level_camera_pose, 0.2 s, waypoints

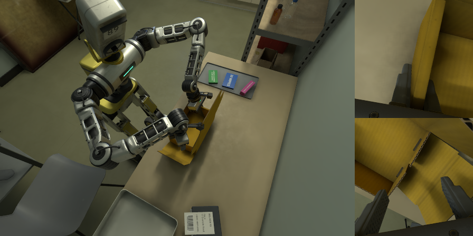R -23 762 334, 0 100 5, 29 5 -96, 74. L 102 885 552, 36 91 -20, -48 0 -88, 9. Base. Camera 908, -4 86 51, 100 5 0
R494690334500600505529505404074 L526721388536591480452500412009 B500500500

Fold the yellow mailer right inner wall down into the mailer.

R490689326501600507498507400078 L526722388537591480452500412000
